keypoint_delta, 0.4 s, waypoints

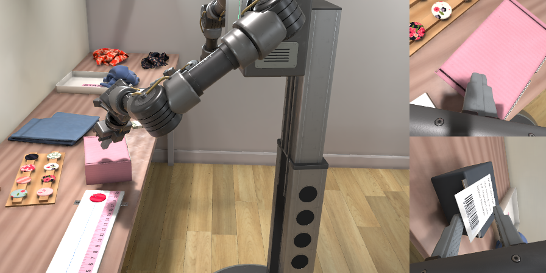R -214 717 2170, -88 46 9, -46 -89 5, 44. L -314 679 1463, -39 82 42, 74 0 67, 0. Base. Camera 809, 1 40 92, 100 -2 0

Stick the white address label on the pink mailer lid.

R500500500482464502519535498 L500500500504500503497500497 B500500500
